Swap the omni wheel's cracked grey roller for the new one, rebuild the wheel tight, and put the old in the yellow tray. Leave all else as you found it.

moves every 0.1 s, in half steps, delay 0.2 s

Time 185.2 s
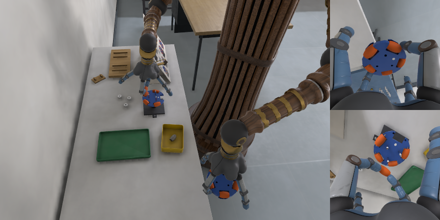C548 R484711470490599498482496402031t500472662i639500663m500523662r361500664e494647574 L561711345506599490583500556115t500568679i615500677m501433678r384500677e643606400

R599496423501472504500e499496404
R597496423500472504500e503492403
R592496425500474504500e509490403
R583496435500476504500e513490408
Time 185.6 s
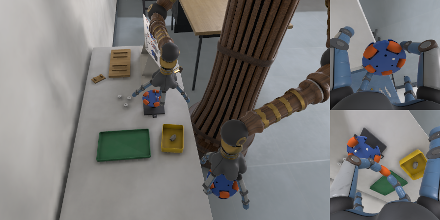C548 R505711452486599497505498400031t500472662i639500663m500523662r361500664e494646554 L561711345506599490583500556115t500568679i615500677m501433678r384500677e643606400

R563496451500482504500e510490428
R541496468499488503500
R520496486
R504498499497498499500
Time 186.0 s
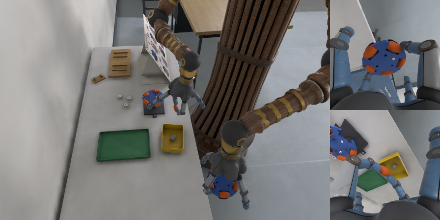C548 R520711439484599496520500402031t500472662i639500663m500523662r361500664e496645540 L561711345506599490583500556115t500568679i615500677m501433678r384500677e643606400

hold
hold
hold
Lm498554480
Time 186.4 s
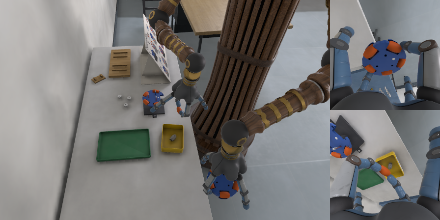C548 R523710436484599495523499403031t500472662i639500663m500523662r361500664e496644538 L561711345506599490583501556115t500568679i615500677m501433678r384500677e643606400

R500500504
R498500505
hold
hold
